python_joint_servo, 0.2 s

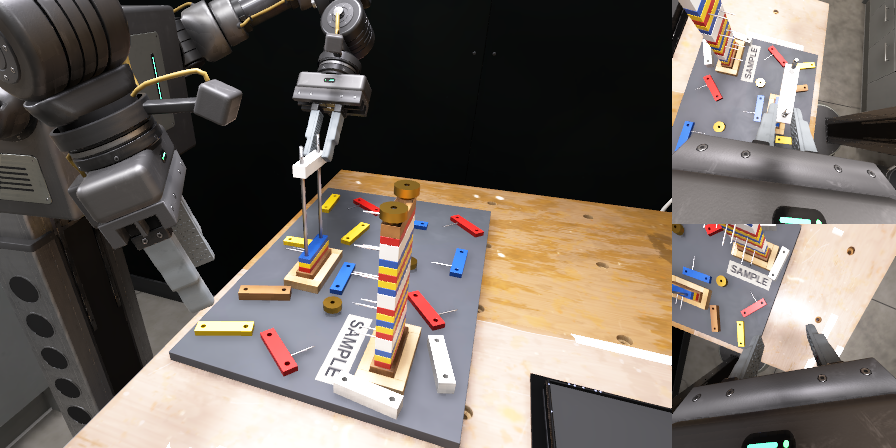R joints 140 62 -117 134 -74 16 -43, 424 -347 218, 27 13 -95, 44 -90 0, 60. L joints 117 25 -107 114 -33 22 -86, 450 -11 219, -10 -62 -78, -99 16 0, 20. Torso joints 705. Base. Camera 612 -628 436, -19 86 -48, 98 21 -1
right.servo_j([2.446, 1.075, -2.050, 2.347, -1.294, 0.280, -0.752])
right.gripper.move(0.060)
left.servo_j([2.035, 0.429, -1.873, 1.986, -0.580, 0.386, -1.495])
left.gripper.move(0.020)
torso.move(0.705)
base.move(0.000, 0.000, 0.000)

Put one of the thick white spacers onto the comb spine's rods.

right.servo_j([2.448, 1.075, -2.050, 2.348, -1.295, 0.282, -0.751])
left.servo_j([1.943, 0.416, -1.937, 2.002, -0.539, 0.277, -1.562])
left.gripper.move(0.009)
